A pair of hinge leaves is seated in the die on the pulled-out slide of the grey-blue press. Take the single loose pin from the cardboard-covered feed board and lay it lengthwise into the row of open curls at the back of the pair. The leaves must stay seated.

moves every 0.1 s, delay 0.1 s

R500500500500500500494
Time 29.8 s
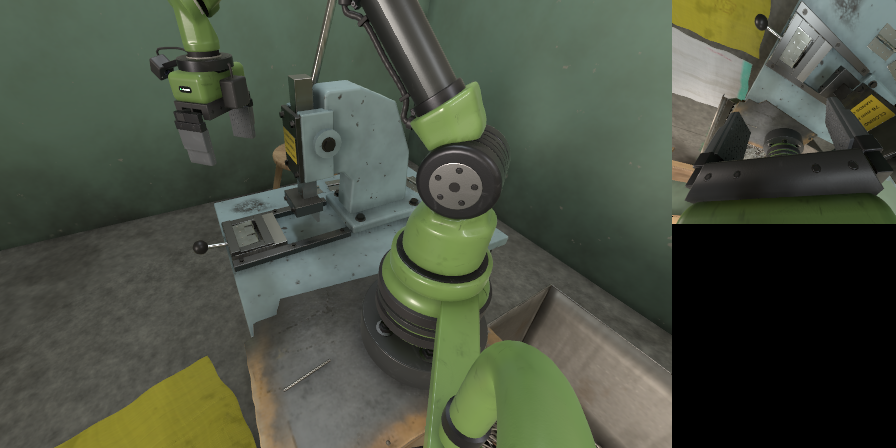C537 R458548363500600500534500594094

R503503494500498500500
R507508486500494500489
R512515474500489500500
R517520463500485500489
R521525455500482500500
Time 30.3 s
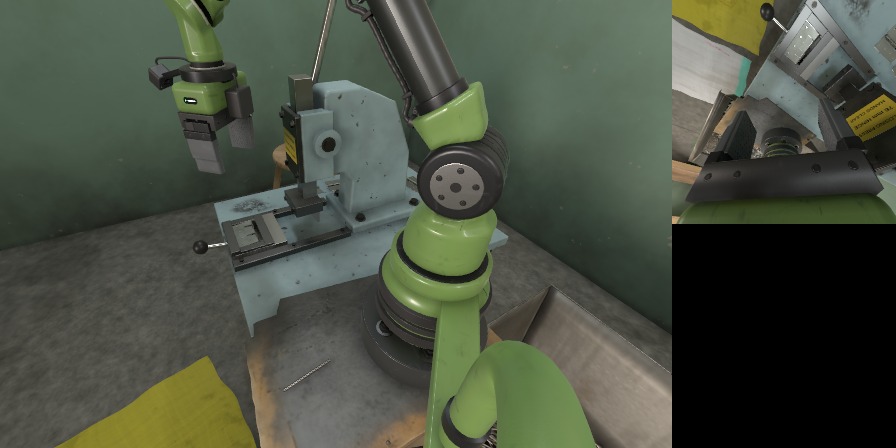C537 R460551358500600500526500596068

R523528450499480500488
R524529448499479500500
R524530448499479499489
R524531448500478499500
R524531448500478500489
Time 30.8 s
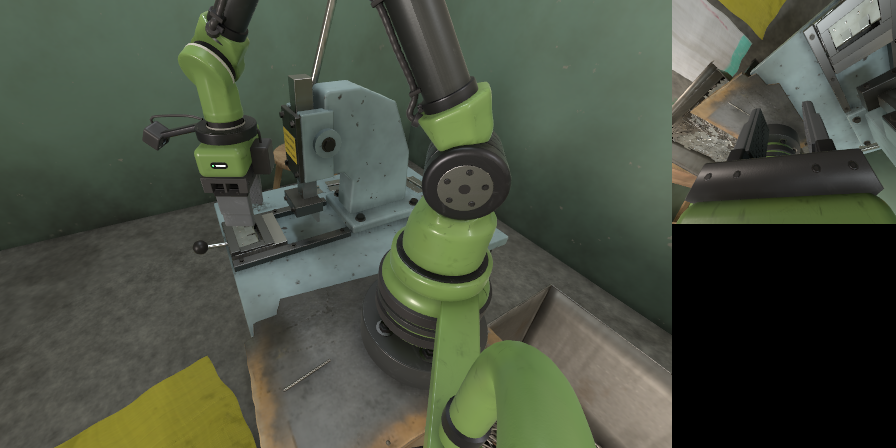C537 R469563337500600500498500600044

R524532448499478500500
R524532449499479500500
R524534450499479500500
R523534451499479500500
R521534455499480499500
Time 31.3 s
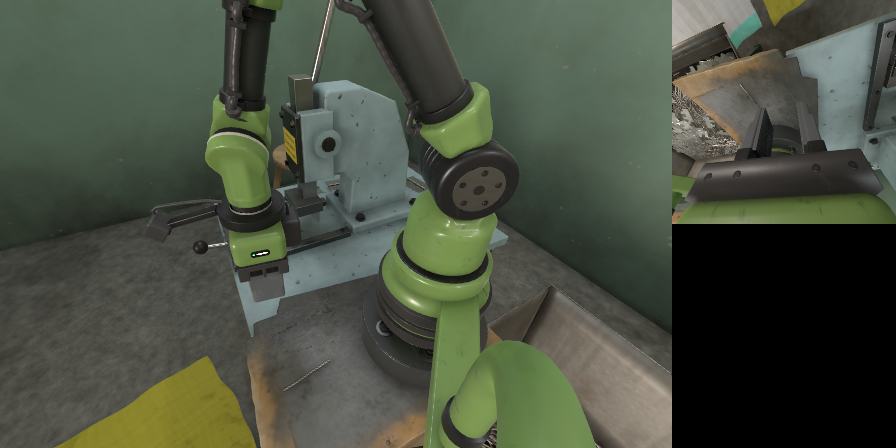C537 R479577316500600500467499595033

R519532459500481499500
R516529466500484500500
R512525472500487500500
R508519479500492500500
R505515485
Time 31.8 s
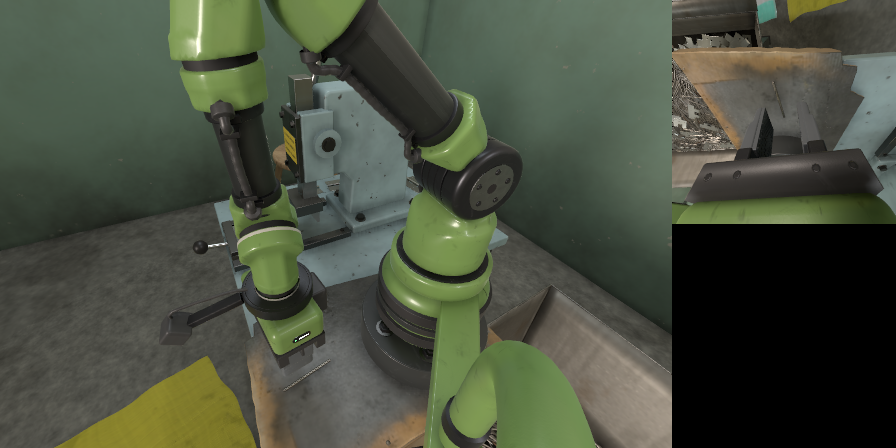C537 R486589301500600501446499584033

R503510492499498500500
hold
hold
R500501499
hold
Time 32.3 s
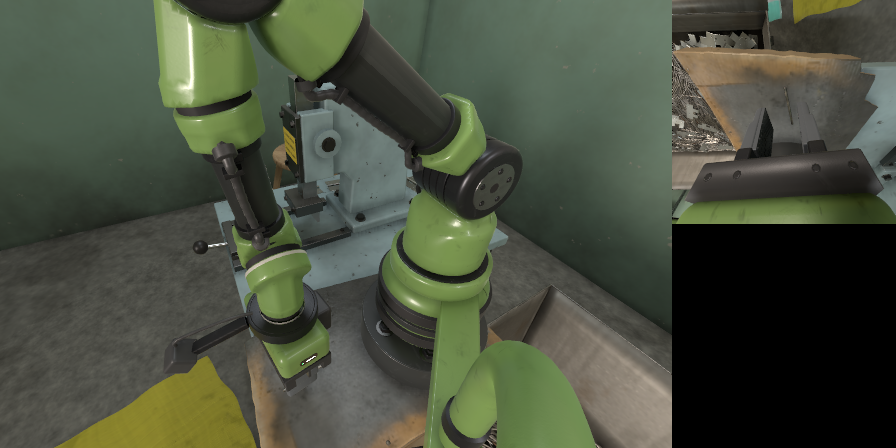C537 R487592298500600500444500583033

hold
hold
R501507503500500500496
R502515505500500500488
R502520506
R501521504500499500496
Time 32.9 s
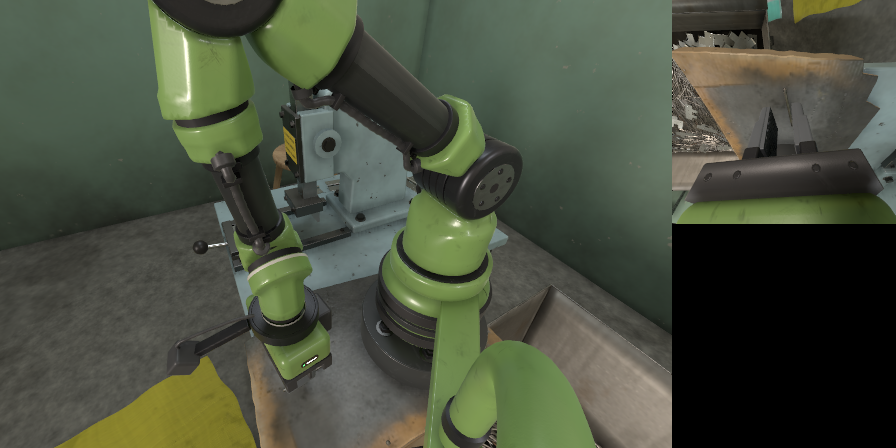C537 R487594299500600500444500583021

R500519502
R500517501
R500513500
R500510500
hold
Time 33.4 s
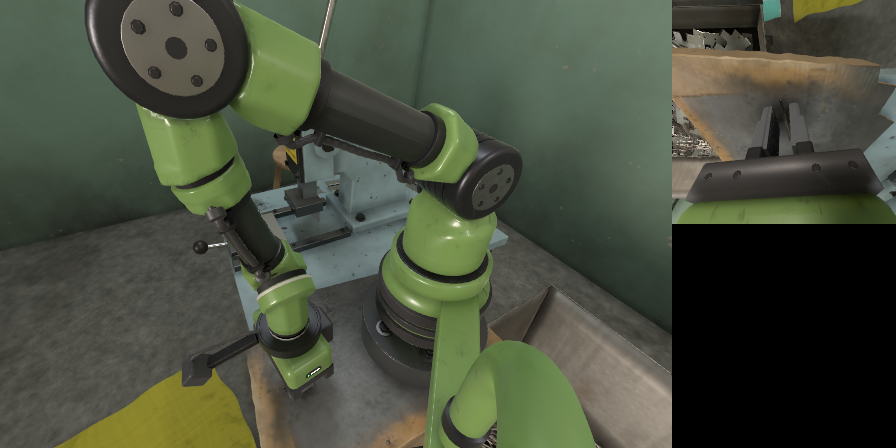C537 R487602300500600500443500582017

hold
R500501500
hold
R500500500500500500483
hold
hold
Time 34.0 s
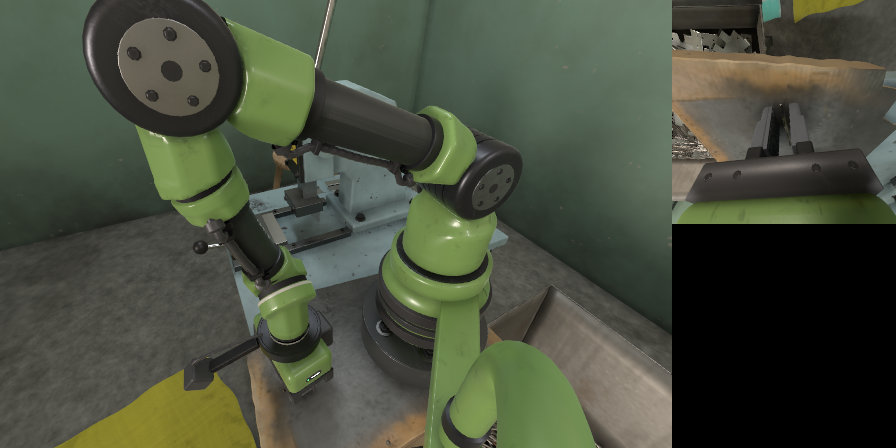C537 R487603300500600500443500582008

hold
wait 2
R499493502500502500500
R498485506500504500500
R494478514500511500500
R491476521500517500500
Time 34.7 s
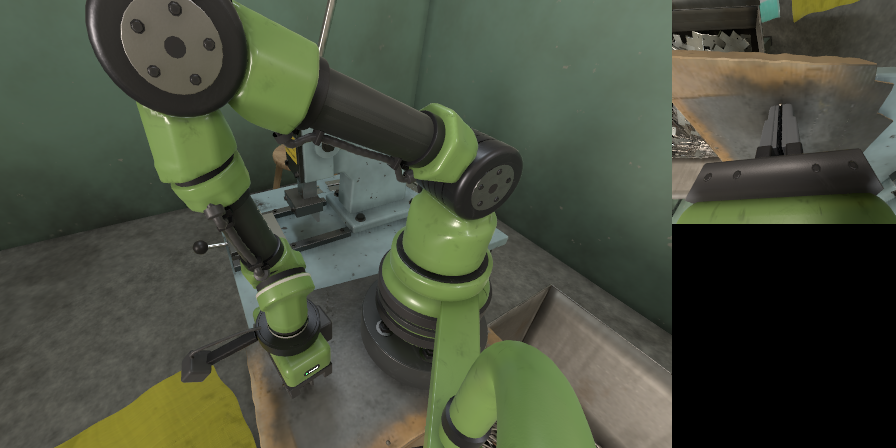C537 R487601301500600500445500584003

R488477528501522500500
R487480533501524500500
R486483535501525500500
R485486537500525500500
R485488538500525500500
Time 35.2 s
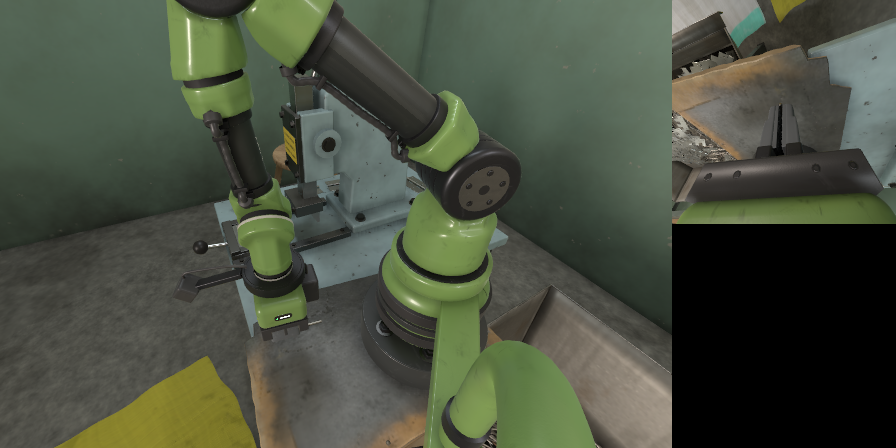C537 R482592313500600500474500597003

R484490538500524500500
R484492538500524500500
R484493538500525500500
R484494539500525500500
R484495540500525500500
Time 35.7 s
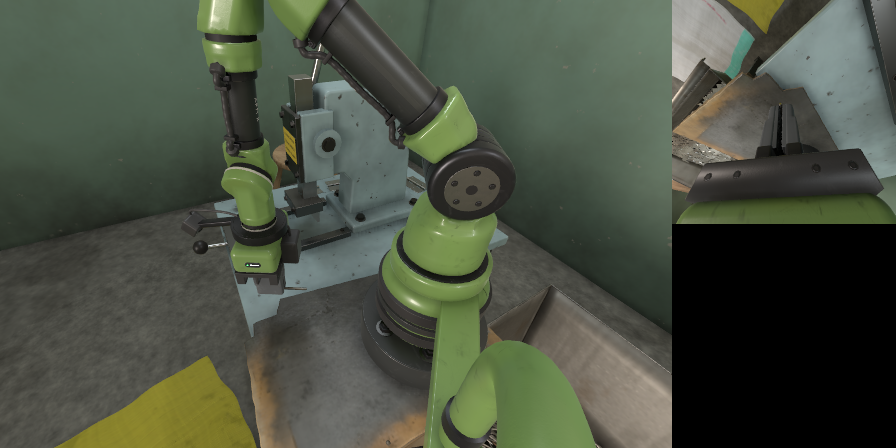C537 R476588329500600499509500600003

R484495540501525500500
R484496540501525500500
R484497540501525500500
R484499541501525500500
R483499541500525500500
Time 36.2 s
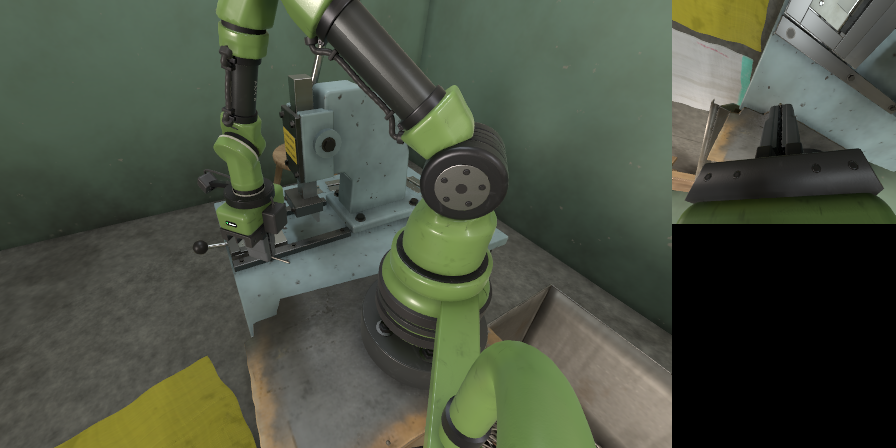C537 R469586345500600500543500590003

R483500540500525500500
R483501540500525500500
R484502539501525500500
R484503540501524500500
R484504539501524501500
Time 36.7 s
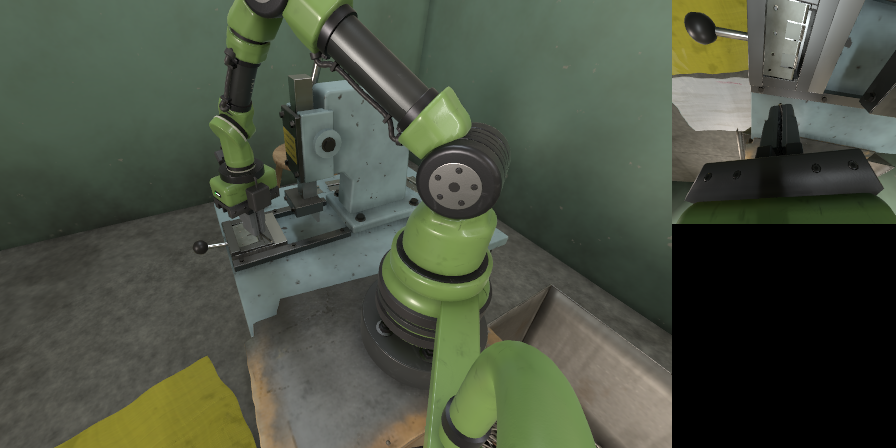C537 R463586362501600499572500569003

R485506537501523501500
R487507533501521500500
R490507526500515500500
R492507519500509500500
hold
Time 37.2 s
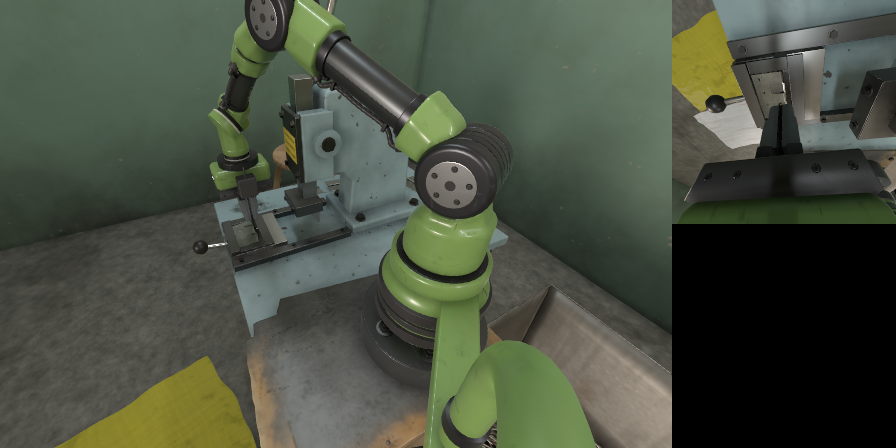C537 R457589376500600500589500546003

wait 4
R500500500
hold
hold
hold
R499507502
R499513504500501500500
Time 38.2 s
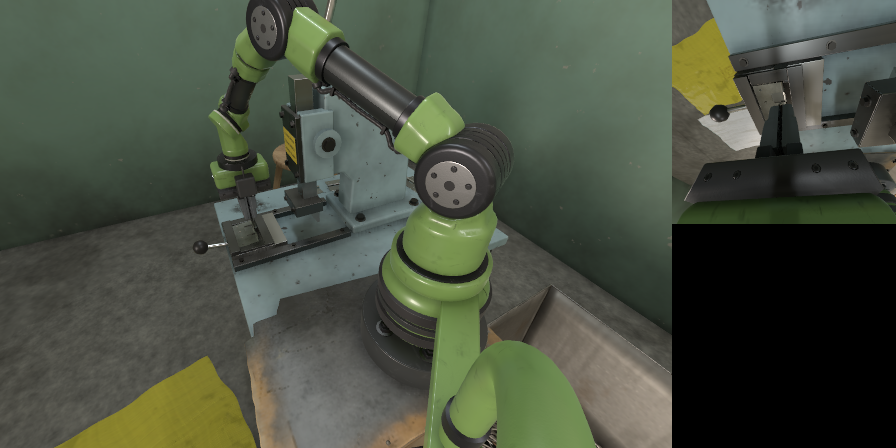C537 R456590378500600500590500544003

R499517504
R500517503
R500515501
R500513500
R500510500
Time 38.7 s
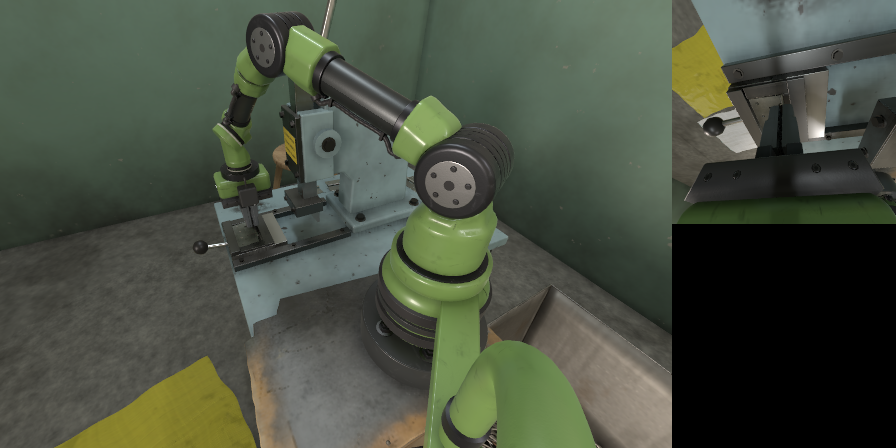C537 R456596379500600500590500543003

R500507500
hold
hold
hold
hold
R500500500500500500510
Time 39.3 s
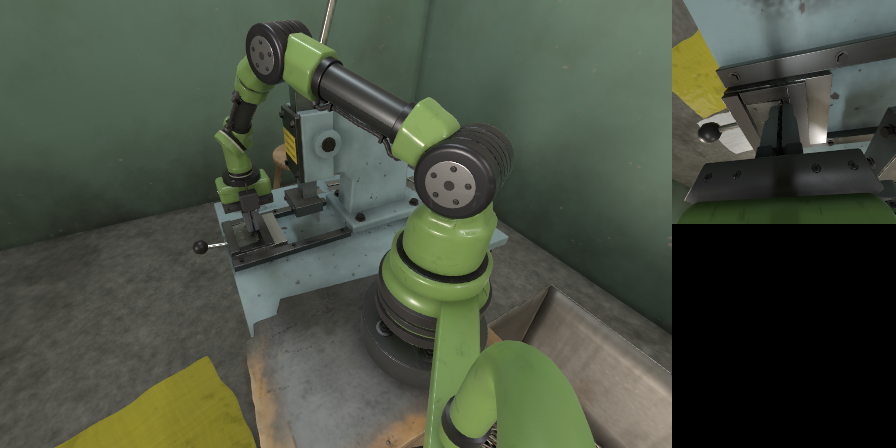C537 R456598379500600500590500543003

R500500500500500500507
hold
hold
R500496500500500500504
R499489500
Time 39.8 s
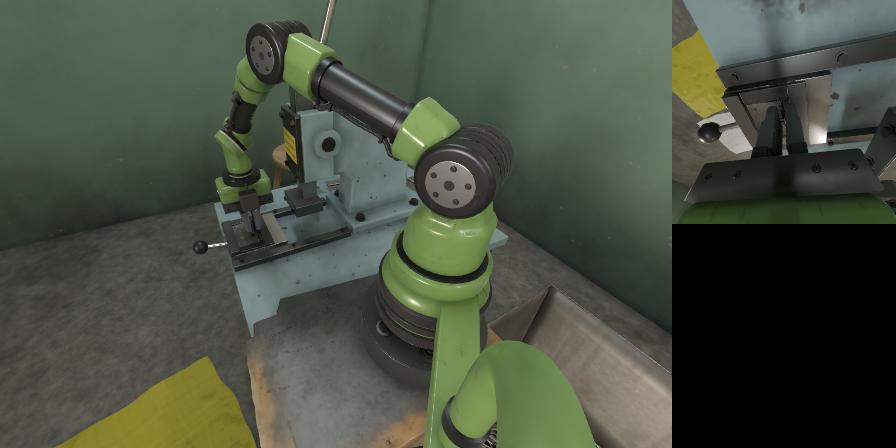C537 R456598379500600500590500543009

R499478500500500500540
R497468499500500500537
R496462498500500500540
R494462497500500500529
R493466496500500500523
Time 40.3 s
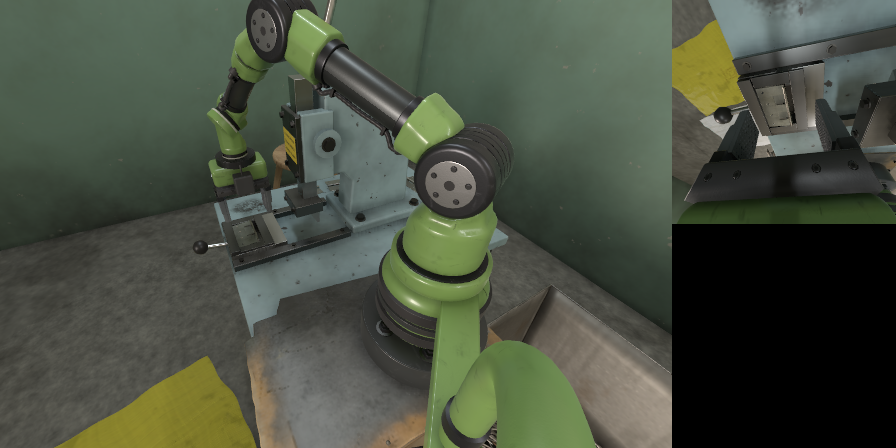C537 R455588378500600500590500543079

R492473496
R494481497
hold
hold
hold
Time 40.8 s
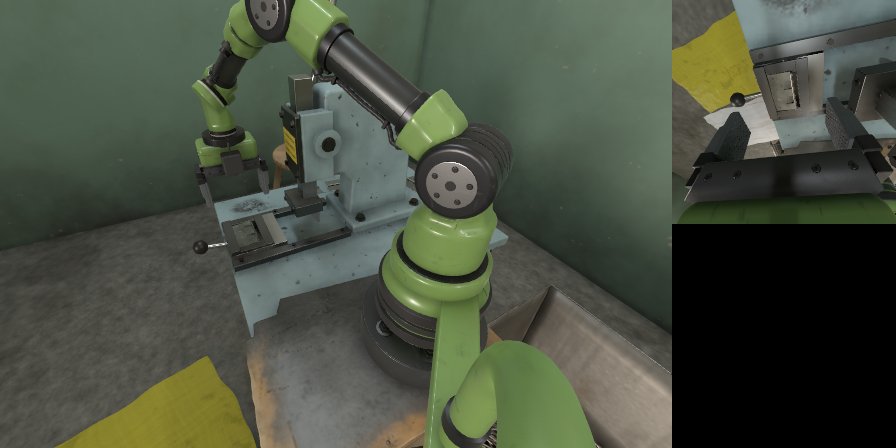C537 R453578377500600500590500543094

hold
hold
hold
hold
hold
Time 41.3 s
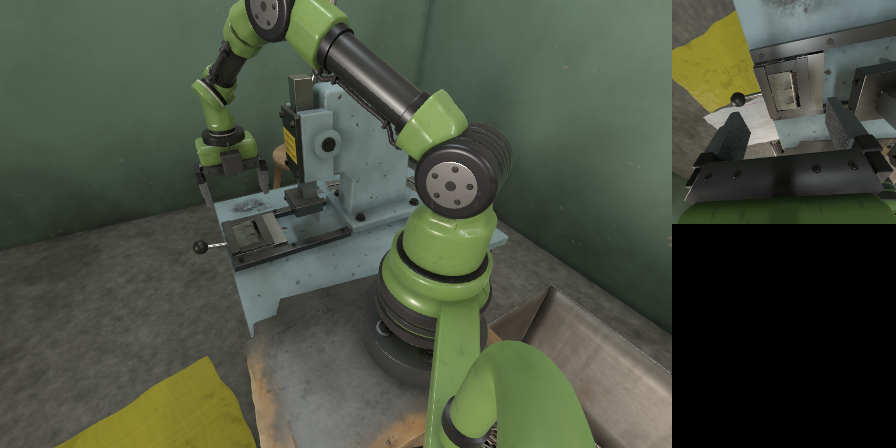C537 R453578377500600500590500543094

hold
hold
hold
hold
hold
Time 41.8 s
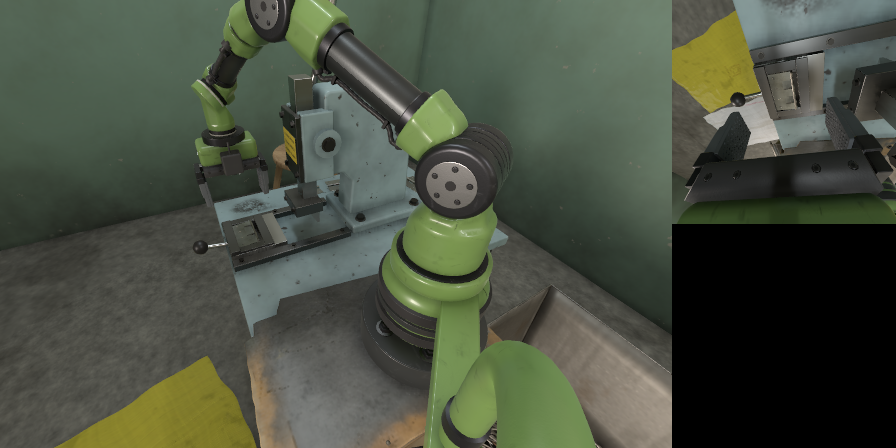C537 R453578377500600500590500543094

done
